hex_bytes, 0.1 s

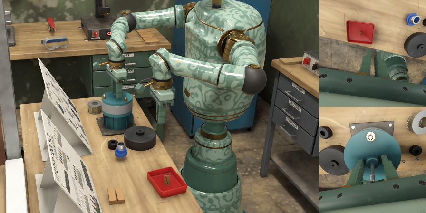R -153 822 1762, 0 100 0, -46 0 89, 40. L 30 738 1388, 0 100 0, -32 0 95, 10. Base. Camera 979, 2 45 90, 100 -4 0

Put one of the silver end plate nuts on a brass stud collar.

7FC7FF73B800800800A24800800800800800800E93800800800
